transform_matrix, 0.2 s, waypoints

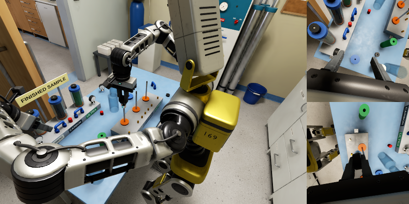R 329 63 242, 1 0 -100, 98 18 0, 17. L 511 341 224, 8 -46 -88, -98 -17 0, 72. Base. Camera -17 498 717, 31 -69 -66, -88 -47 8
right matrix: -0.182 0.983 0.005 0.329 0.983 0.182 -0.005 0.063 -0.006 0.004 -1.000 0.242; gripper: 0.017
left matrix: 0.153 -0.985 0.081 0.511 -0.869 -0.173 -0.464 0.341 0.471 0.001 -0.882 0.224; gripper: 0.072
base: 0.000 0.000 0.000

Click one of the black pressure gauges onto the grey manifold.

right matrix: -0.130 0.992 -0.003 0.296 0.992 0.130 0.004 0.077 0.004 -0.003 -1.000 0.216; gripper: 0.000
